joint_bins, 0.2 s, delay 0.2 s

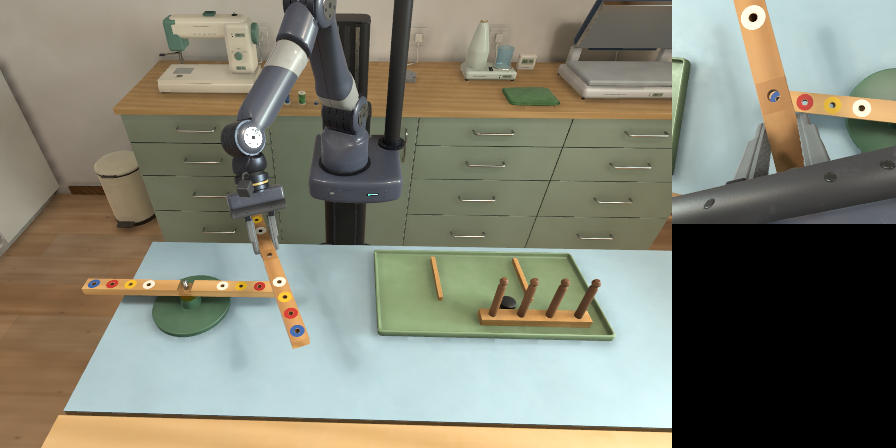R joints 25 33 86 28 45 -65, 568 -152 151, 43 17 -89, 39 -92 1, 29. Torso joints 511. Base. Camera 1226 27 766, -77 -4 -64, -4 100 -1

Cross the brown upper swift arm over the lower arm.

141 138 114 121 128 146 1 128 128 128 128
